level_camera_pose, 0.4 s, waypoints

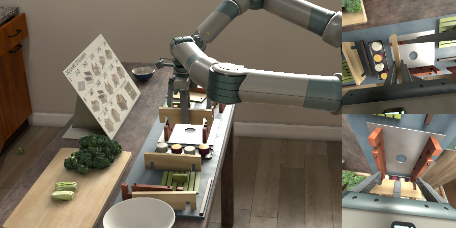R 17 886 1806, -13 78 -62, 98 0 -21, 125. L 7 878 1761, 0 100 0, 20 0 98, 13. Base. Camera 976, -2 44 90, 100 5 0
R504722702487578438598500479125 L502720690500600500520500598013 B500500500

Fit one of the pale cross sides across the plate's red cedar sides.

R504725702487579440598500480126 L502723690500600500520500598000
